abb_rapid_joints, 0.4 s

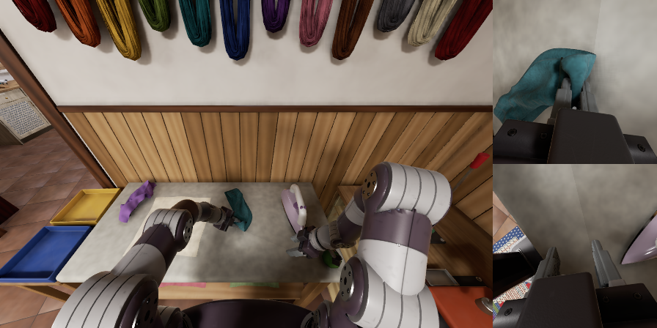R joints 23 14 22 134 -100 -31 17, 348 -183 963, 23 45 -86, 89 -46 -1, 50. L joints -3 6 90 48 65 33 -175, 495 52 886, 27 -51 -81, -77 40 -50, 14. Torso joints 737. Base. Camera 50 0 1627, 77 0 -63, 0 -100 0
T_ROB_R: MoveAbsJ [23.1,14.5,22.4,134.0,-100.1,-31.1,17.0], vmax, fine, tool0;
T_ROB_R: g_MoveTo 49.6;
T_ROB_L: MoveAbsJ [-3.4,5.8,89.5,48.1,65.0,33.3,-174.9], vmax, fine, tool0;
T_ROB_L: g_MoveTo 14.4;
Set_torso [737.3];
Set_base [0.0,0.0,0.0];

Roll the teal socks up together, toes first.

T_ROB_R: MoveAbsJ [23.1,14.5,22.4,134.0,-100.1,-31.1,17.1], vmax, fine, tool0;
T_ROB_L: MoveAbsJ [-3.7,6.7,89.1,47.8,64.9,33.2,-174.6], vmax, fine, tool0;
T_ROB_L: g_MoveTo 12.9;
Set_base [-0.2,0.0,0.0];
